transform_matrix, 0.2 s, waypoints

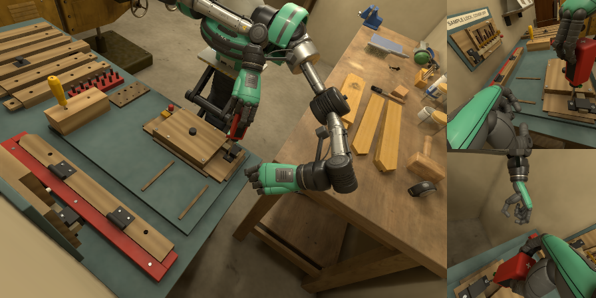R 395 266 1049, 3 0 -100, 87 50 2, 36, tips 14 20 124, 23 71 125, 6 72 126, -10 43 56, -22 41 51. L 504 403 989, -28 -23 -93, -57 82 -3, 12, tips 18 -28 107, 18 -66 108, 7 -44 74, -10 -40 66, -21 -39 59. Base. Camera 907 410 1515, -61 -20 -77, -54 82 21
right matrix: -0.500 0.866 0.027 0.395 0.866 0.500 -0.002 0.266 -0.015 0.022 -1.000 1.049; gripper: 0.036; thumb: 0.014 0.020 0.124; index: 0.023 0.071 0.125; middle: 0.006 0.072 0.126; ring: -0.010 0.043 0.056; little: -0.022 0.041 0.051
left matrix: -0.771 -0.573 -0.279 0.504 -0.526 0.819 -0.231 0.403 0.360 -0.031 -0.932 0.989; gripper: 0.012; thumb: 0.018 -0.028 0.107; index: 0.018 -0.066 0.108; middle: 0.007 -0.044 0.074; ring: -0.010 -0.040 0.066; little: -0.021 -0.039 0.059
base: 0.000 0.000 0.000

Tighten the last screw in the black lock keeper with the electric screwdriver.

right matrix: -0.500 0.865 0.027 0.395 0.866 0.501 -0.002 0.269 -0.016 0.022 -1.000 1.046; gripper: 0.021; thumb: 0.016 0.050 0.116; index: 0.022 0.057 0.122; middle: 0.005 0.056 0.120; ring: -0.011 0.042 0.056; little: -0.021 0.041 0.051
left matrix: -0.771 -0.573 -0.278 0.504 -0.526 0.819 -0.231 0.403 0.360 -0.031 -0.932 0.989; index: 0.018 -0.065 0.108; little: -0.022 -0.039 0.058
